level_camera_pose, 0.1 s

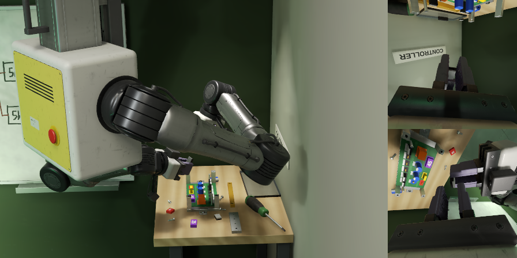R -6 683 1711, -41 91 -7, -67 -36 -65, 20. L -41 742 1700, 67 38 63, -61 -20 77, 15. Base. Camera 884, -1 34 94, 100 2 0
R498671678459591493433464435020 L490685675567538563439480577015 B500500500

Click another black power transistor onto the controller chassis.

R498671678459591492433463436020 L490685674568537564439479577010
